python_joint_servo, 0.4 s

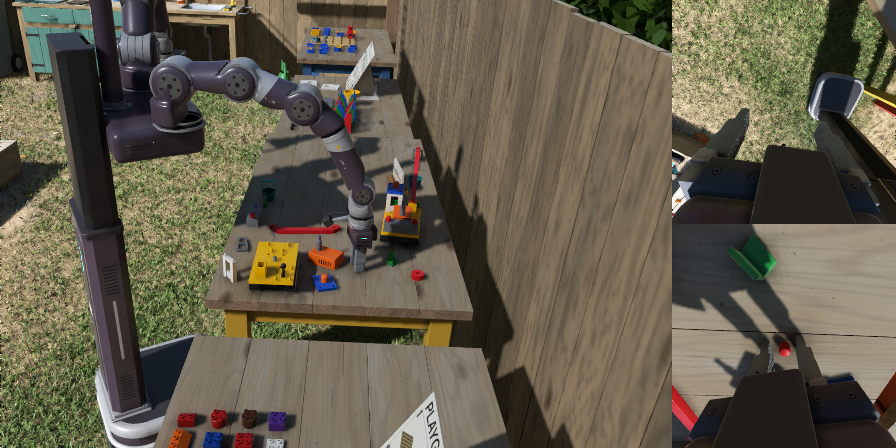R joints 31 86 10 55 1 28 -15, 462 -431 814, 0 1 -100, -30 -95 -1, 34. L joints 66 20 34 99 0 27 -66, 209 514 1071, 0 0 -100, 0 -100 0, 94. Torso joints 881. Base. Camera -317 -1632 1677, 45 77 -46, 87 -49 4
right.servo_j([0.546, 1.508, 0.181, 0.966, 0.012, 0.493, -0.254])
right.gripper.move(0.034)
left.servo_j([1.146, 0.350, 0.586, 1.730, 0.000, 0.476, -1.146])
left.gripper.move(0.094)
torso.move(0.881)
base.move(0.000, 0.000, 0.000)

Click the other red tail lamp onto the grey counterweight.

right.servo_j([0.546, 1.509, 0.180, 0.964, 0.010, 0.494, -0.253])
right.gripper.move(0.000)
